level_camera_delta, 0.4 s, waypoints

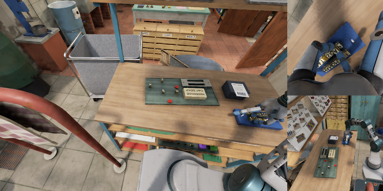R 647 614 310, -6 100 1, 14 0 99, 14, tips 0 -16 158, 126 0 136, 0 17 158, -126 0 136. Base. Camera 670, 0 79 61, 100 0 0

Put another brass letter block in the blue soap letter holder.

R500503500500500500486t500502499i500500500m500496498r500500500 B500500500
